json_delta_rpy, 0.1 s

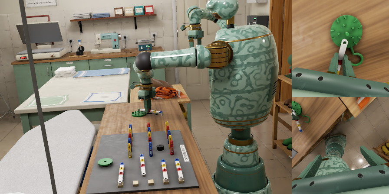R 299 -159 328, 0 0 -100, 0 -100 0, 110. L 486 113 38, 0 1 -100, -8 -100 -1, 13. Base. Camera -384 1638 598, 48 -84 -27, -87 -48 -7

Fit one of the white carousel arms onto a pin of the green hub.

{"left": {"position": {"x": 0.5, "y": -1.0, "z": -2.2}, "grip": 0.00}}
